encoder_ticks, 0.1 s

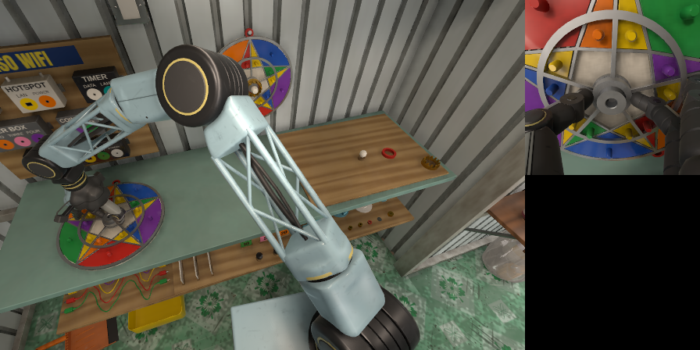R joints -28 49 40 84 -36 60 15, 535 600 34, 3 -2 -100, 48 88 0, 49, tips 0 -38 176, 30 103 173, 0 34 178, -30 95 176. Torso joints 334. Base. Camera 17 189 723, 65 -13 -75, -19 -98 0
1732,2606,2500,3007,1635,2727,2220,49,0,-38,176,30,103,173,0,34,178,-30,95,176,334,0,0,2048

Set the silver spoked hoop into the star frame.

1732,2605,2500,3007,1635,2727,2220,34,0,-29,174,30,107,171,0,20,175,-30,95,176,334,0,0,2048
